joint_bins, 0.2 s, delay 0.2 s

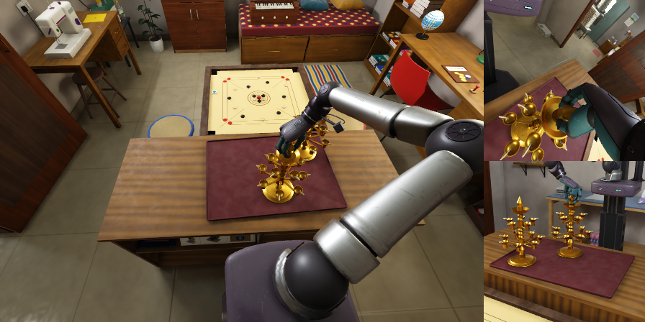R joints 60 62 66 87 159 -75 78, 486 -79 1092, -1 -1 -100, -28 96 -1, 21, tips 14 29 124, 23 63 125, 6 65 124, -10 43 56, -22 42 51. Torso joints 842. Base. Head -6 54. Camera 15 145 1717, 58 -6 -81, -10 -100 0

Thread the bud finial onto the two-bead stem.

142 105 122 161 117 191 205 15 129 129 128 128 128 128 128 128 128 128 128 128 128 128 128 128 128 128 128 128 128
